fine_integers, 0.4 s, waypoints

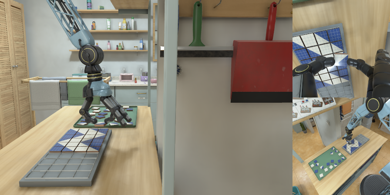R 755 119 80, 11 -2 -99, 99 -12 11, 32, tips 0 -29 158, 30 111 168, 0 26 160, -30 108 170. Camera 1041 -839 364, -10 98 -18, 99 10 0
75547,11882,7983,22876,20195,1122,3173,0,-2934,15787,3035,11088,16830,0,2570,16023,-3034,10802,16975

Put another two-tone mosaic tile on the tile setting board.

76965,-2638,6936,20635,22358,1545,1698,0,-2681,15686,3034,11365,16631,0,2153,15853,-3034,10774,16992
